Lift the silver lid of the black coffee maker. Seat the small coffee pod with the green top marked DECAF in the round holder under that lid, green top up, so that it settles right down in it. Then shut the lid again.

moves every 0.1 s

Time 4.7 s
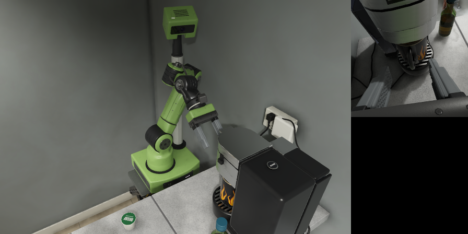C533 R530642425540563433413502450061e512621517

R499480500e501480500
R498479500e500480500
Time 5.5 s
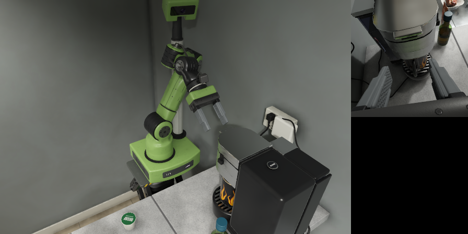C533 R530624425540563433413502450061e512604517

R498478500e501479500
R499479500e500479500
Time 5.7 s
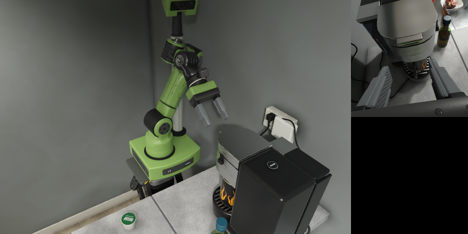C533 R530620425540563433413502450061e512599517

R499479500e500479500
R498479500e500479500
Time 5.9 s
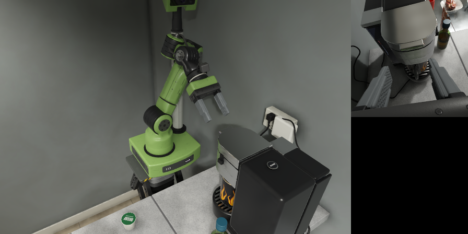C533 R531615425540563433413502450061e512595517

R498481500e502479500
R498485500e505481501
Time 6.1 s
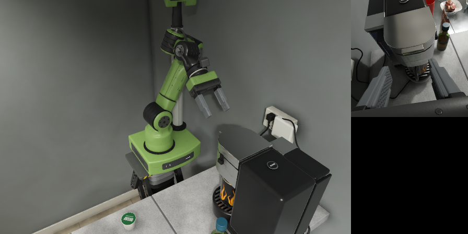C533 R530611425540563433413502450061e512591517

R498490500e504487501
hold
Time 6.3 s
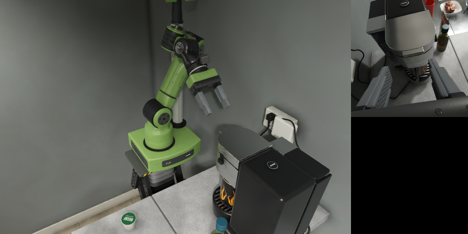C533 R530609425540563433413502450061e513587517

hold
hold
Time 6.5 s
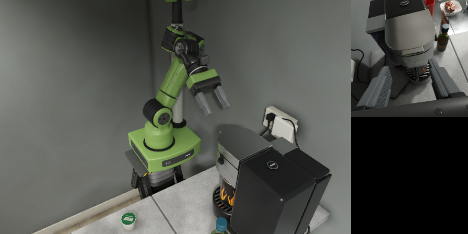C533 R530610425540563433413502450061e513587517

hold
hold
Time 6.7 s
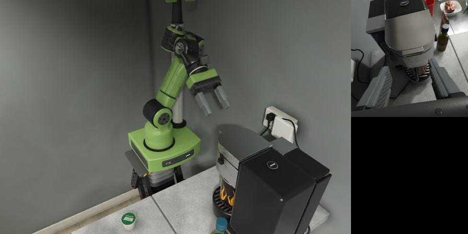C533 R530610425540563433413502450061e513587517

R501504492501500500500e498498496
R504511484e499497491
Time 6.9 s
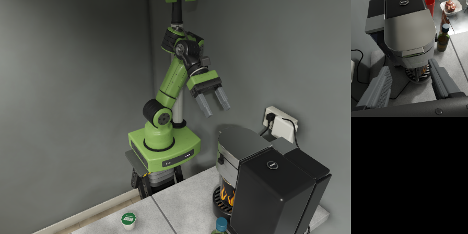C533 R531611423540563434413503450061e513587516

R506513478501500501500
R506512478501500501500
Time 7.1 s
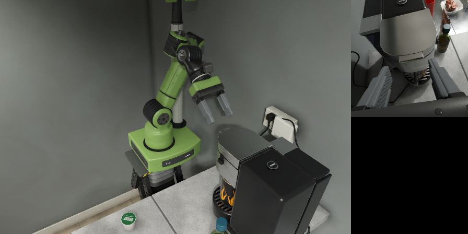C533 R533614419540564434414502450061e513587514

R507510480501500501500
R506507483
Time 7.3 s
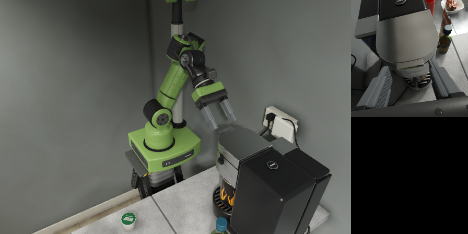C533 R535617415539565435413502450061e513586510

R505504486
R503501490
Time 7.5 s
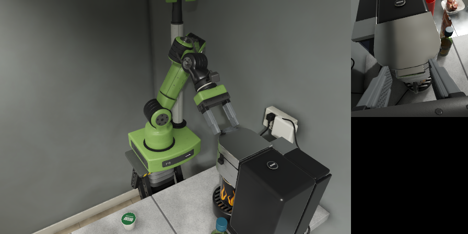C533 R536618412539565435413502450061e514586508

R501500495
hold
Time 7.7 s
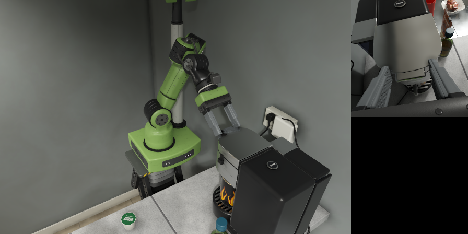C533 R537618411539565435413502450061e514586507

hold
R498498501500501500460
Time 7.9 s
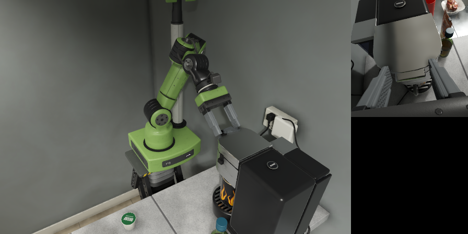C533 R536618411539565435413502450061e514586507

R498498500500500500460
R498498500500500500460
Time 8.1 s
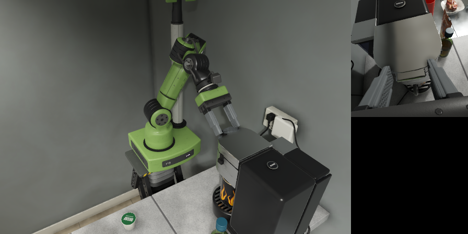C533 R537618411539565435413502450057e514586507

R498499500500500500460
R498499501500500500490
R498499501500500499490
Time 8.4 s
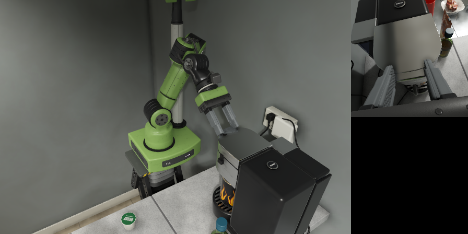C533 R536618411539565435413502450048e514586507

R498498500500500499490
R498495500
